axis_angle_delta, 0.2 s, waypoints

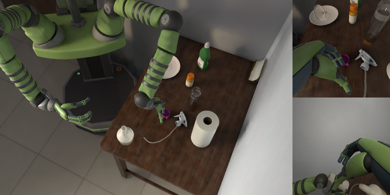R 598 59 349, -12 99 -2, 99 12 1, 60, tips 15 3 145, 23 79 144, 6 79 144. L 584 409 107, 39 26 -88, 92 -21 34, 58, tips 15 -4 146, 23 -78 144, 6 -77 144. Camera 1227 278 1487, -49 4 -87, 13 99 -3

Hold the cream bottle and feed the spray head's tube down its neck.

right position: 1.1 2.6 -6.7; rotation: -0.87 -0.11 -0.47 5.3; gripper: 6.0; thumb: 0.0 0.0 0.0; index: 0.0 0.0 0.1; middle: 0.0 0.0 0.0
left position: -0.1 2.7 -0.6; rotation: -0.46 0.12 0.88 11.9; gripper: 5.9; thumb: 0.0 0.0 0.0; index: 0.0 0.0 0.0; middle: 0.0 0.0 0.0
